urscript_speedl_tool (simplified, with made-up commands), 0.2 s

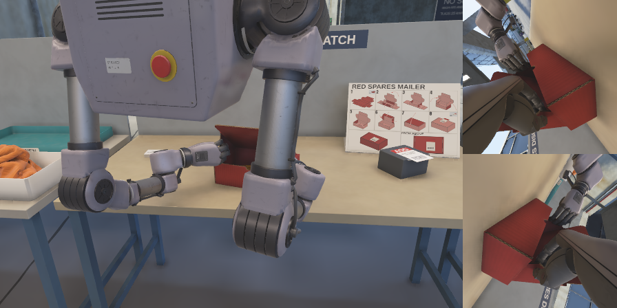R 159 409 974, 40 9 91, -92 -4 40, 0, tips 15 40 122, 21 53 125, 5 54 123, -12 58 120, -29 52 109. L -53 412 1067, 39 9 91, -92 3 39, 2, tips 14 -37 124, 21 -54 125, 5 -55 125, -12 -56 121, -29 -53 109. Base. Camera 520, -1 37 93, 100 4 0

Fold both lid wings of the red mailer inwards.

right: speedl(in_tool([0.000, 0.000, 0.000, 0.00, 0.00, 0.00]), a=5)
right: rq_move(255)
right: set_thumb([0.000, 0.000, 0.000])
right: set_index([0.000, 0.000, 0.000])
right: set_middle([0.000, 0.000, 0.000])
right: set_ring([0.000, 0.000, 0.000])
right: set_little([0.000, 0.000, 0.000])
left: speedl(in_tool([0.000, 0.000, 0.000, 0.00, 0.00, 0.00]), a=5)
left: rq_move(221)
left: set_thumb([0.005, 0.037, 0.004])
left: set_index([0.005, -0.037, 0.000])
left: set_middle([0.000, -0.028, 0.000])
left: set_ring([-0.006, -0.033, 0.000])
left: set_little([-0.012, -0.032, 0.000])
set_base([0.000, 0.000, 0.00])
